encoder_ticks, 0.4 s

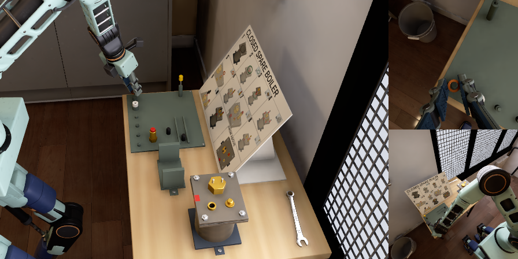R joints -15 45 40 119 -87 25 75, 377 385 837, 24 26 -94, 74 -67 0, 20. Torso joints 360. Base. Camera 458 -718 1735, 8 71 -70, 100 -7 5
1880,2559,2504,3398,1056,2327,2899,20,360,0,0,2048

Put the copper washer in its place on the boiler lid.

2019,2466,2614,3422,1269,2383,2743,0,360,0,0,2048
